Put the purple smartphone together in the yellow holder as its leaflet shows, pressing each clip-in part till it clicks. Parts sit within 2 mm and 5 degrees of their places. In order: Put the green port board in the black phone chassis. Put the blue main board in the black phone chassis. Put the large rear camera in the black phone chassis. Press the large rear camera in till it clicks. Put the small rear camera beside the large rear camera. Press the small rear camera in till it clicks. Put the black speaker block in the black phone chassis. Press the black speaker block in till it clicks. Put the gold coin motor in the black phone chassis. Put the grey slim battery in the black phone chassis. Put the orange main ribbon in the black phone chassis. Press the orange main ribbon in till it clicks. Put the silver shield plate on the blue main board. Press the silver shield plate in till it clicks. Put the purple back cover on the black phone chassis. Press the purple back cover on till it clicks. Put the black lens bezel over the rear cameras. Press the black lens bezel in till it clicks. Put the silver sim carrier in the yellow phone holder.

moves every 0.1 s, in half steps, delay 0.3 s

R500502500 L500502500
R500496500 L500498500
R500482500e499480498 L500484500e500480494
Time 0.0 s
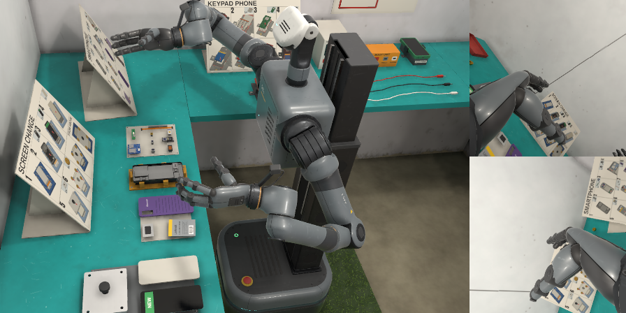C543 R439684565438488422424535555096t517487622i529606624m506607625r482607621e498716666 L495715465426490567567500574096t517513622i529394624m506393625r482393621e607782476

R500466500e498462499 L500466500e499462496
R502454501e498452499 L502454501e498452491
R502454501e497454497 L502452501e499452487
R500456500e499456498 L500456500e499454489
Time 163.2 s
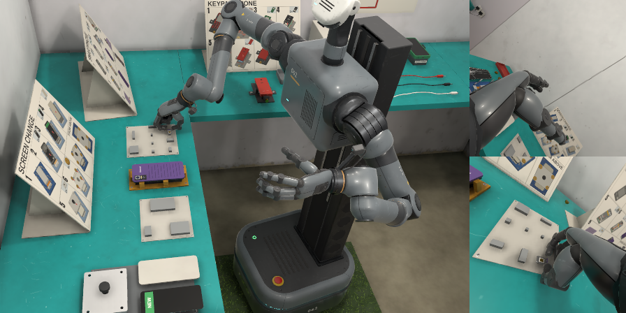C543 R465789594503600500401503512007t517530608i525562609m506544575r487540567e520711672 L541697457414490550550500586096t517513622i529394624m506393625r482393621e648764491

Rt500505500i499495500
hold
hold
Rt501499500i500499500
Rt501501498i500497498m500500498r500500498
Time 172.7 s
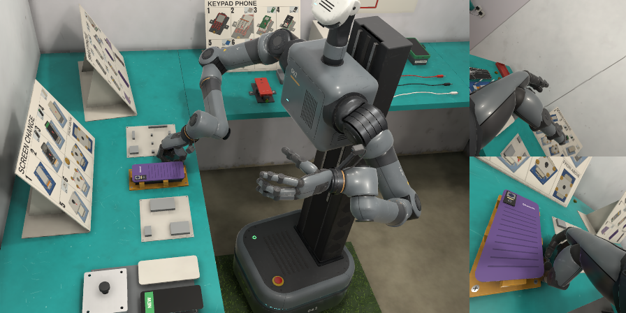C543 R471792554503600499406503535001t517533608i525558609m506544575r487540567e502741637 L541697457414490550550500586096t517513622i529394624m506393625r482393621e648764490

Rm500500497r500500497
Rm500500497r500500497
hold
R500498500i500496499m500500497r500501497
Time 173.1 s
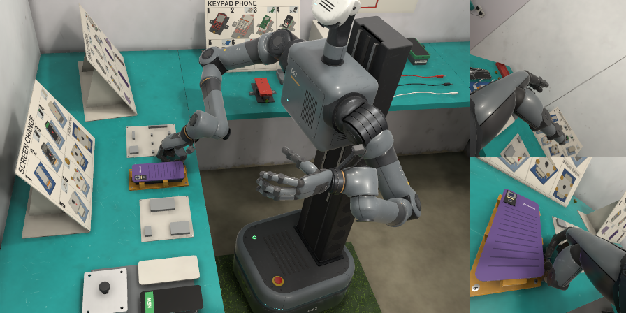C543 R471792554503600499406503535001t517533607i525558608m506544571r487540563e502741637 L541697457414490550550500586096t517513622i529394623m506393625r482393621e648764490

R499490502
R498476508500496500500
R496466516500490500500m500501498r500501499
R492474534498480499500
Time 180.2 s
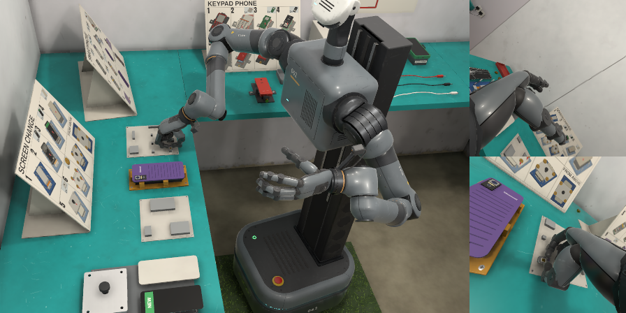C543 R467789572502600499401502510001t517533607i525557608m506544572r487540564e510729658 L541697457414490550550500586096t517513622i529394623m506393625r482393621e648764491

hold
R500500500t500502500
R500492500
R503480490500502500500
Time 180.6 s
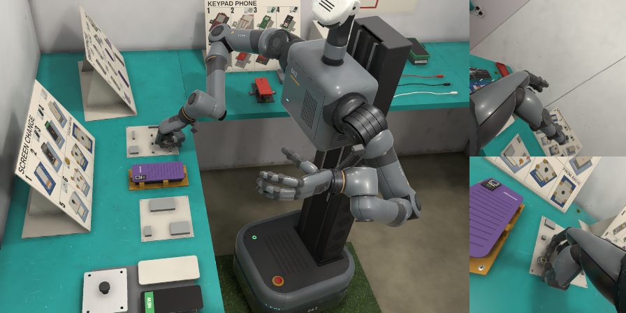C543 R467789572502600499401502510001t517533607i525556609m506544569r487541561e510729658 L541697457414490550550500586096t517513622i529394623m506393625r482393621e648764491

R507470477499504502500
R514474458499504502500
R520486438499506502500e471526447
R520500434496508503500e471528438
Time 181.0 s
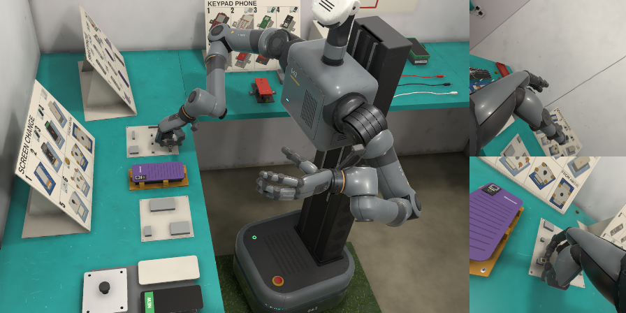C543 R468786570502600499401502511000t517533608i525556609m506544568r487541561e509728658 L541697458414490550550500586096t517513622i529394624m506393625r482393621e648764491

R518508442496506503500e479528444
R513512462499504502500
R505514480
R502512492
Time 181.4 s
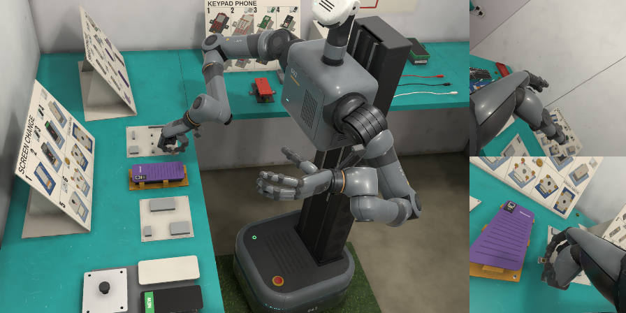C543 R471783558500600497401500516000t517533608i525556609m506544568r487541561e504733648 L541697457414490550550500586096t517513622i529394623m506393625r482393621e648764491

hold
hold
hold
hold
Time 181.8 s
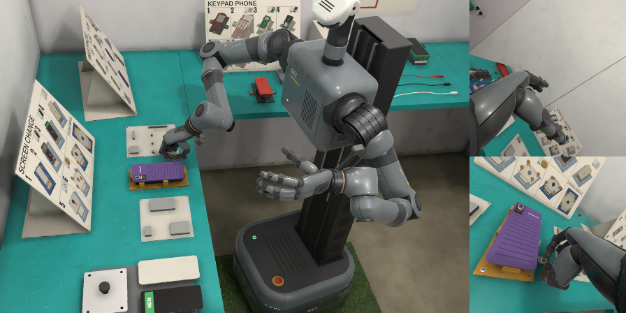C543 R473786554499600497401500517000t517533608i525556609m506544568r487541561e502737642 L541697457414490550550500586096t517513622i529394623m506393625r482393621e648764490

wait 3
R500502500498502499500
R500502500499502497500
R501502498499502497500
R501502498497502496500
R501502498497500496500
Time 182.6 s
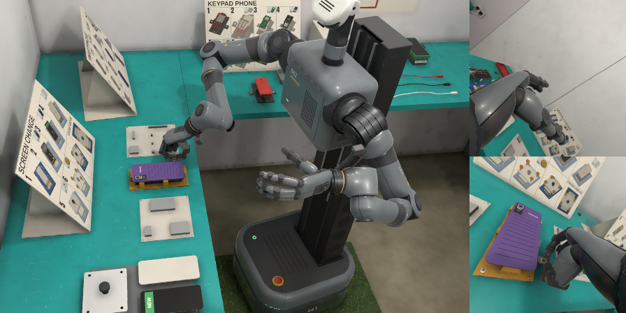C543 R473786554500600497402500518000t517533608i525556609m506544568r487541561e503737642 L541697457414490550550500586096t517513622i529394624m506393625r482393621e648764490

R499502497497500496500
R498502499497502496500
R500502500
R502502496499500497500
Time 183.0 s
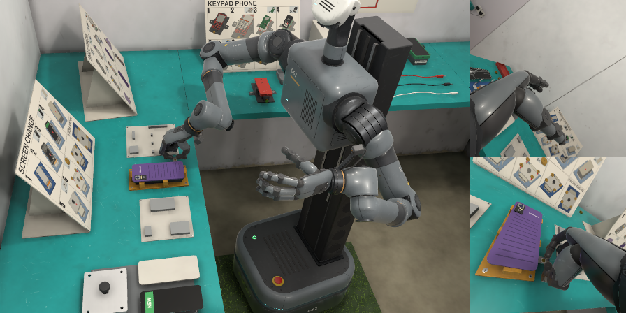C543 R473786553502600495402503518000t517533608i525556609m506544568r487541561e503738642 L541697457414490550550500586096t517513622i529394623m506393625r482393621e648764490

R501502494
R499502493500500500500
R501502494
hold
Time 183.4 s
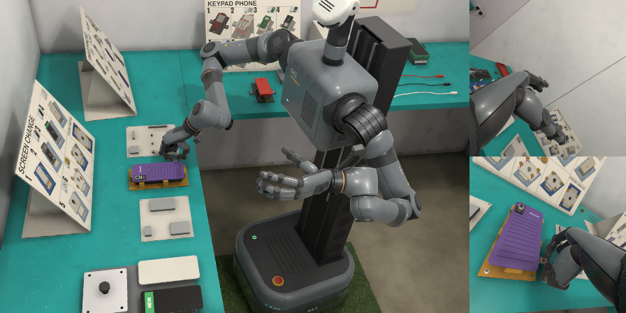C543 R473786553505600494402506519000t517533608i525556609m506544568r487541561e503738642 L541697457414490550550500586096t517513622i529394624m506393625r482393621e648764490

R501502498
hold
hold
hold
R501502498
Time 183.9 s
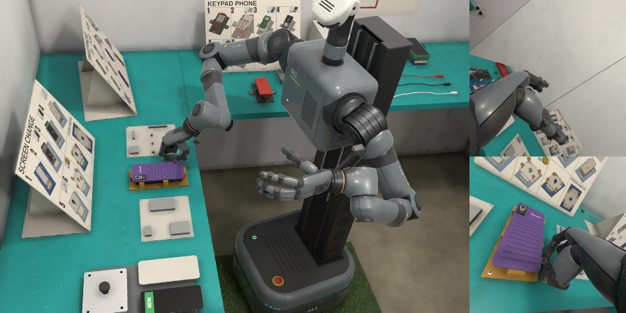C543 R473786551504600494402505519000t517533608i525556609m506544568r487541561e502738641 L541697457414490550550500586096t517513622i529394623m506393625r482393621e648764490

R503502495
R501502494501500498500
R501502494
hold
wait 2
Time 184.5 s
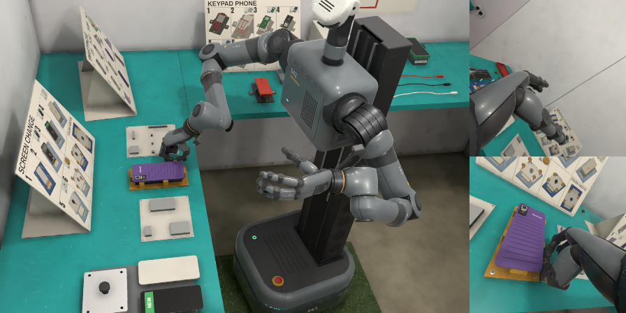C543 R473786551505600494402506519000t517533608i525556609m506544568r487541561e502738640 L541697457414490550550500586096t517513622i529394623m506393625r482393621e648764490

Rt500501499
Rt499500500i500499500
Rt500499500i500501500
Rt500498500i500502500
Rt500497500i500503500
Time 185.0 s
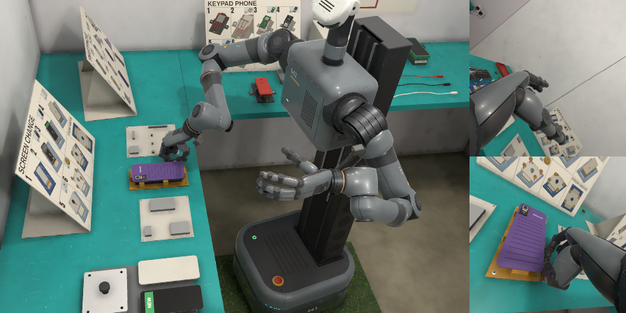C543 R473786550505600495402506519000t517533608i525556609m506544568r487541561e502739639 L541697457414490550550500586096t517513622i529394624m506393625r482393621e648764490

Ri500505500m500500501r500500501
Rm500500504r500499503
hold
hold
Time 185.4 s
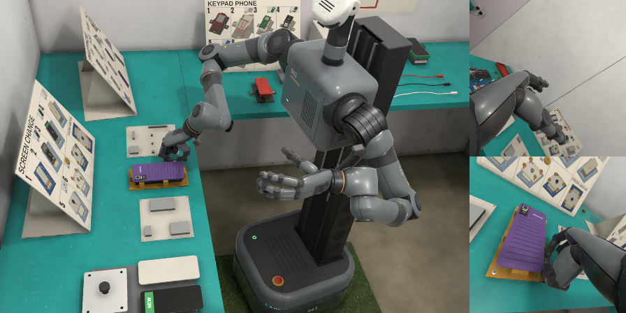C543 R474786550505600495402506519003t517531608i525559609m506544568r487541561e502739639 L541697457414490550550500586096t517513622i529394623m506393625r482393621e648764490

Rm500500501r500500501
Rt501500500
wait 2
R499500506
R498498513
R501498516497496501500m500500501r500500501
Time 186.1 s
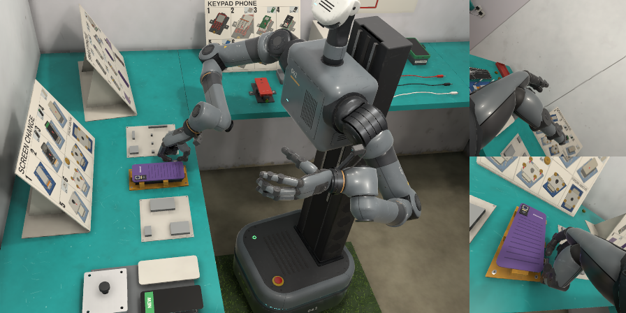C543 R473786550505600495402506519006t517530608i525562609m506544572r487540564e502739639 L541697457414490550550500586096t517513622i529394623m506393625r482393621e648764490

R507500517495492502500m500500502r500500502
R510502516494492504500
R512504515492490503500m500500502
R511506514492488503500r500500501
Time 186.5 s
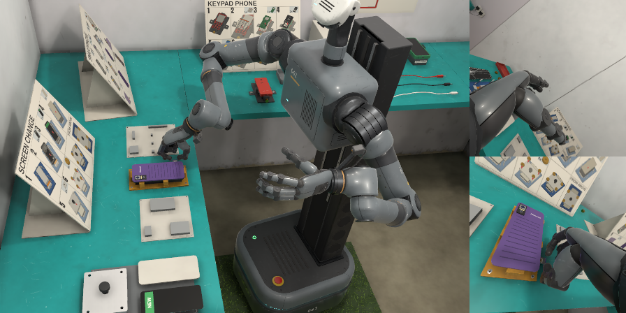C543 R473785552505600494402506518006t517530608i525562609m506544572r487540564e503738642 L541697457414490550550500586096t517513622i529394623m506393625r482393621e648764490

R509508513492490503500
R509516505495494502500
R505524494
R503518486
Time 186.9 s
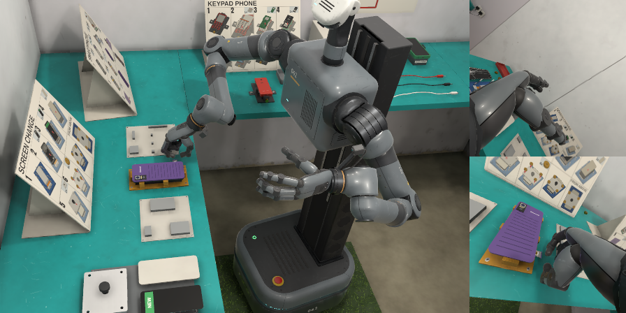C543 R476785556503599489401505510006t517530608i525562609m506544575r487540566e506736650 L541697457414490550550500586096t517513622i529394624m506393625r482393621e648764490

R503508481
R503502481e490502484
R504502484e489498486
R501502485
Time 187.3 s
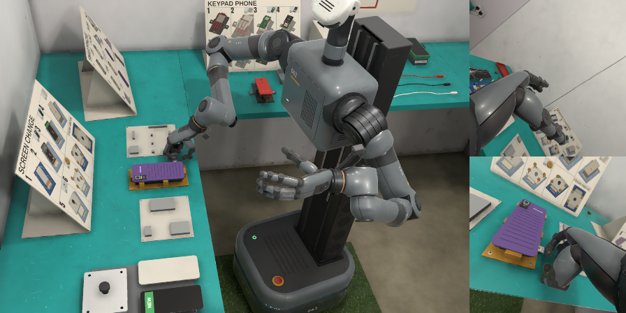C543 R477788555503599486400504507006t517530608i525562609m506544575r487540567e508737651 L541697457414490550550500586096t517513622i529394623m506393625r482393621e648764490

R503504486
R503502486
R502502487
hold
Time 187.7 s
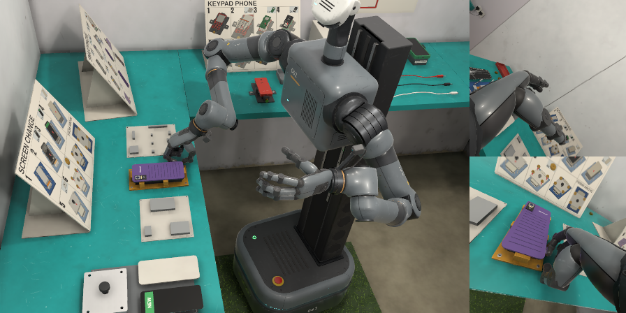C543 R477789551503599486400504507006t517530608i525562609m506544575r487540567e506738647 L541697457414490550550500586096t517513622i529394624m506393625r482393621e648764491

hold
hold
hold
hold
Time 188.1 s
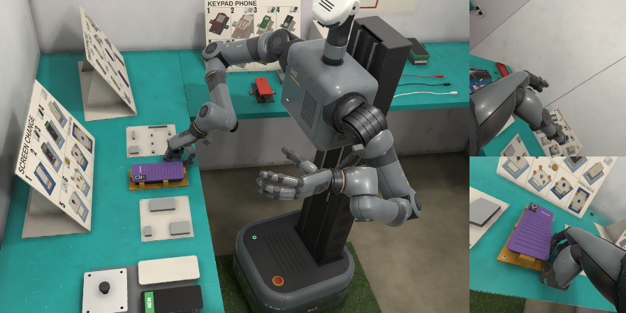C543 R478789549503599487400504508006t517530608i525562609m506544575r487540567e505739645 L541697458414490550550500586096t517513622i529394624m506393625r482393621e648764491

R498500508t500497500i500503500
R496498521t500491501i501510500
R492492534502494501500t500487500i502516500
R490486542503486504500t500485504i501517505
R487480538504478504500t500484510i501515511
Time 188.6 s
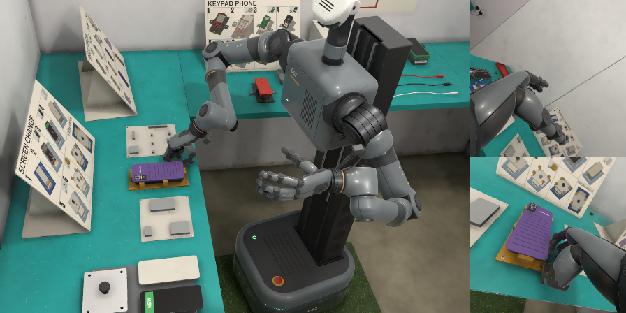C543 R477789550503599486400504507008t517529608i525563609m506544575r487540567e506739646 L541697457414490550550500586096t517513622i529394624m506393625r482393621e648764491

R486476529504472504500
R486476524504470504500i500505506
R486476524504470506500t500497503
R486476527504470506500
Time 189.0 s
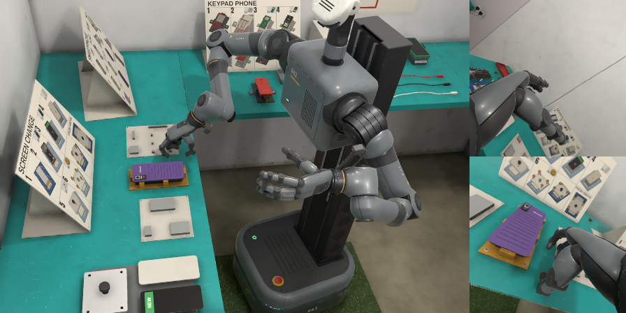C543 R475785558502599489400501495036t517511615i527584617m506544575r487540567e508732654 L541697458414490550550500586096t517513622i529394624m506393625r482393621e648764491

R486476531504470506500
R485480535504468504500
R483482538504468504500
R481484542504466506500
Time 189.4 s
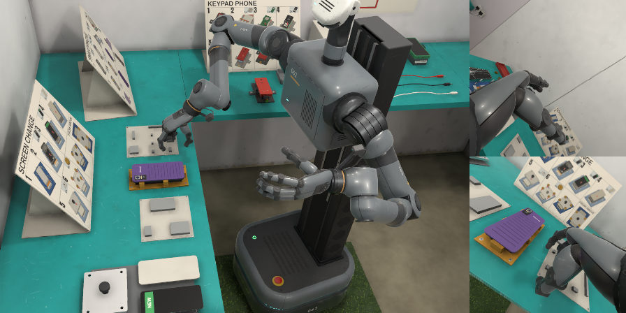C543 R472779564500600492404498472042t517506619i527587620m506544575r487540567e512722663 L541697457414490550550500586096t517513622i529394624m506393625r482393621e648764491

R481484546504464506500
R480486548504464506500
R481486546505466507500
R482488545505468507500
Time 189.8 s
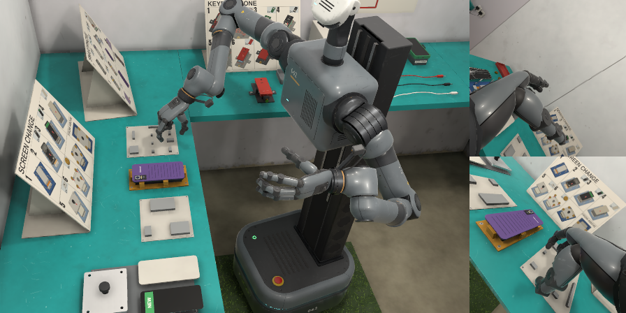C543 R468775573497600495414495448042t517506619i527587620m506544575r487540567e518708671 L541697457414490550550500586096t517513622i529394624m506393625r482393621e648764491

R484488541504470504500
R485490535503474504500
R489492526503480504500
R493496519501488503500
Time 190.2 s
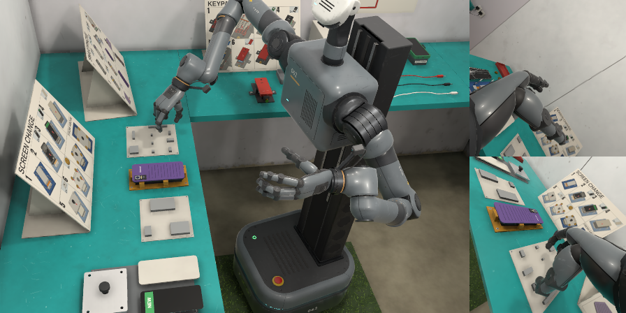C543 R464772583493600498431493428042t517506619i527587620m506544575r487540567e526694674 L541697457414490550550500586096t517513622i529394624m506393625r482393621e648764491

R495500511501492503500
hold
R500502500
hold
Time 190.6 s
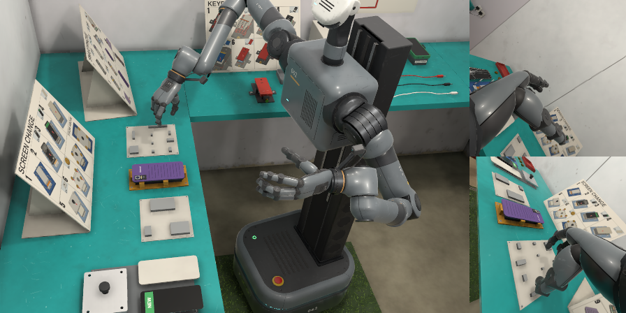C543 R462770588491600497441492419042t517506619i527587620m506544575r487540567e529688674 L541697457414490550550500586096t517513622i529394623m506393625r482393621e648764491

hold
hold
hold
hold
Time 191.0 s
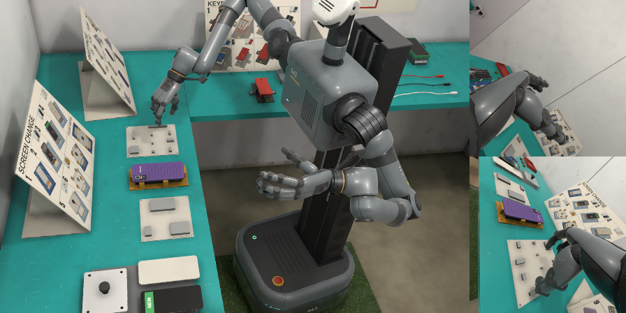C543 R461769588490599498442492419042t517506619i527587620m506544575r487540567e529687674 L541697457414490550550500586096t517513622i529394624m506393625r482393621e648764491

hold
hold
hold
hold
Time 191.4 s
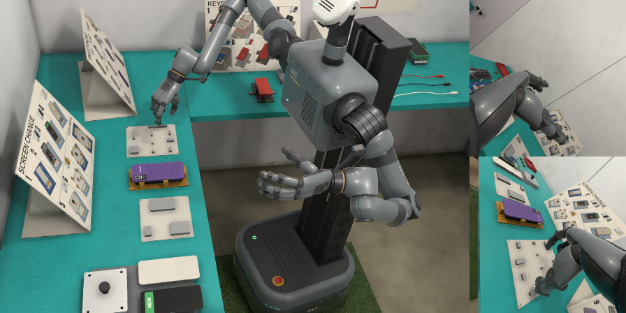C543 R461769588490600498442493419042t517506619i527587620m506544575r487540567e529687674 L541697457414490550550500586096t517513622i529394623m506393625r482393621e648764491

done
